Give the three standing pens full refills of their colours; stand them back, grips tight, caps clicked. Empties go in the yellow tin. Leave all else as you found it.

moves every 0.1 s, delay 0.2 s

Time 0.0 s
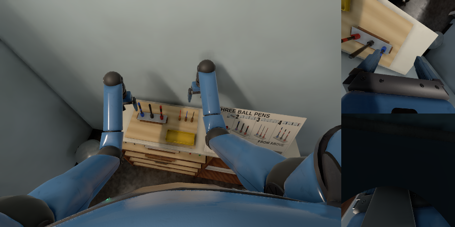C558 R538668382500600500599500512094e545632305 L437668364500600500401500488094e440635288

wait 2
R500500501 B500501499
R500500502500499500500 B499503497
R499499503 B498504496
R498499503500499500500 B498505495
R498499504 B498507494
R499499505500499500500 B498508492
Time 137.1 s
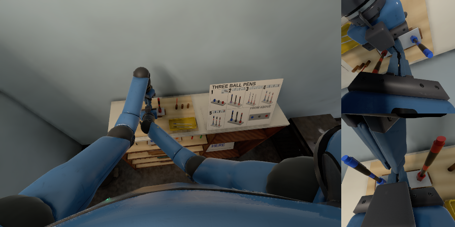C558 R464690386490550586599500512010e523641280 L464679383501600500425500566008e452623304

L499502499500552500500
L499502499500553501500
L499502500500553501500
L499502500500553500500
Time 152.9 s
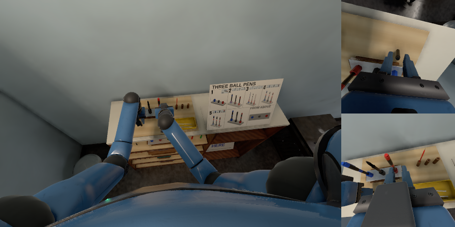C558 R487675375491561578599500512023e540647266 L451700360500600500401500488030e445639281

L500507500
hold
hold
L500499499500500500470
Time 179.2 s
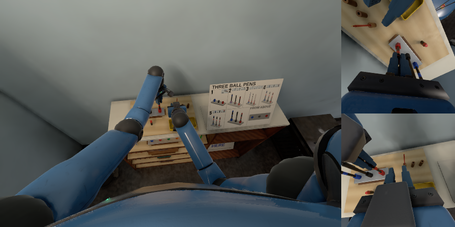C558 R504675377491561579599500511022e546648261 L480679385499600500445499416008e460617308

L500500500500446500500
L500500500500447500500
L500499500501447500500
L500499500501446500500
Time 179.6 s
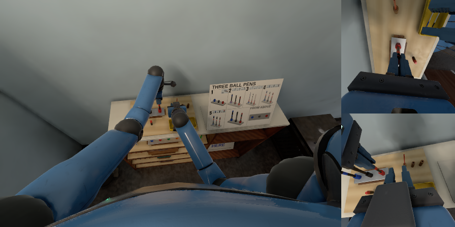C558 R504675377491561579599500511022e546648261 L480679385500600500524500403008e460617308

L500500499500450500510
L500500499500469500509
hold
hold
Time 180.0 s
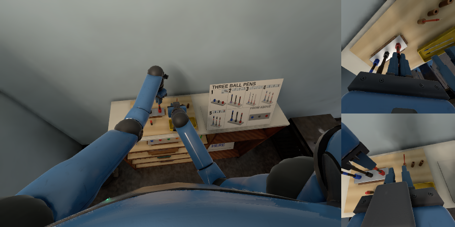C558 R504675377491561579599500511022e546648261 L480679384500600500583500445008e460617307

L500500500500500500500
hold
L500499500500504500500
L500499500500522500500
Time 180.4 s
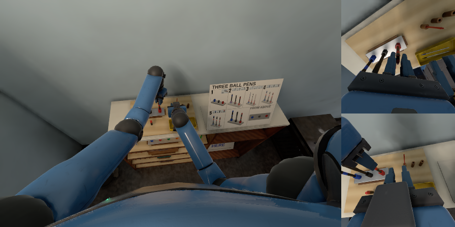C558 R504675377491561579599500511022e546648261 L480679385500600500586500448017e460617307

L500500500500541500500
L500500500500549500500
L500499500500551500500
L500499499500552500500
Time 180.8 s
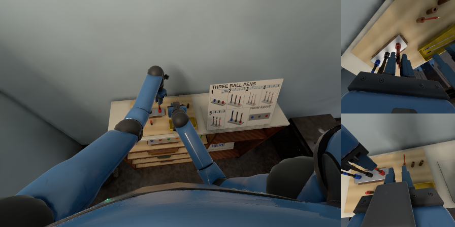C558 R504675377491561579599500511022e546648261 L480679385500600500557500418017e460617307

L500500499500551500500
L500500500500551500500
L500500500500551500500
L500500500500552500500
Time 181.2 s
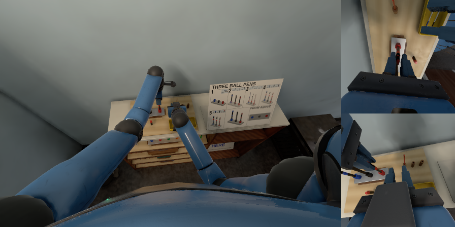C558 R504675377491561579599500511022e546648261 L480679384500600500483500401017e460617307

L500500500500548500500
L500499500500529501500
L500499499500510501500
hold
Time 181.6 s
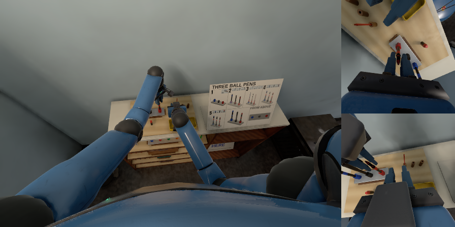C558 R504675377491561579599500511022e546648261 L480679385500600501422500437017e460617307

L499500500500500500483
hold
hold
hold
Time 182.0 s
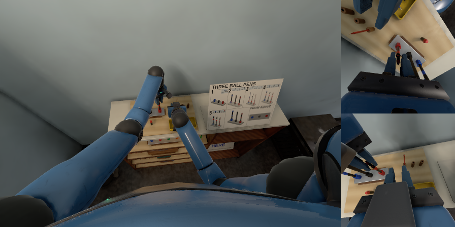C558 R504675377491561579599500511022e546648261 L480679385499600501420500440017e460617307

hold
hold
L501500499500496500500
L500500499500478500500
